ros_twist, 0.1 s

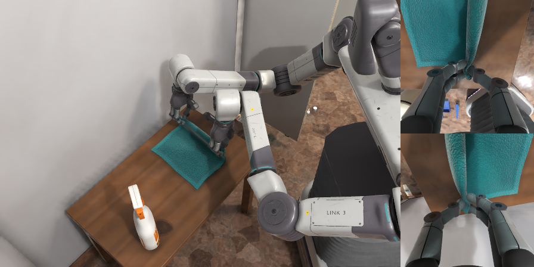R 676 -375 520, 7 5 -100, 77 63 9, 0, tips 0 -11 146, 12 6 147, -12 6 147. L 549 -221 520, 6 0 -100, -77 -63 -4, 0, tips 0 9 147, 12 -8 148, -12 -8 147. Camera 647 531 1567, -2 -62 -78, -100 8 -3

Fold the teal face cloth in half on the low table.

right_twist: {linear: {x: 0.124, y: 0.099, z: -0.002}, angular: {x: 0.00, y: 0.00, z: 0.00}}
right_gripper: {position: 0.000}
right_thumb: {thumb_x: 0.000, thumb_y: 0.000, thumb_z: 0.000}
right_index: {index_x: 0.000, index_y: 0.000, index_z: 0.000}
right_middle: {middle_x: 0.000, middle_y: 0.000, middle_z: 0.000}
left_twist: {linear: {x: 0.124, y: 0.098, z: -0.005}, angular: {x: -0.01, y: 0.07, z: 0.00}}
left_gripper: {position: 0.000}
left_thumb: {thumb_x: 0.000, thumb_y: 0.000, thumb_z: 0.000}
left_index: {index_x: 0.000, index_y: 0.000, index_z: 0.000}
left_middle: {middle_x: 0.000, middle_y: 0.000, middle_z: 0.000}
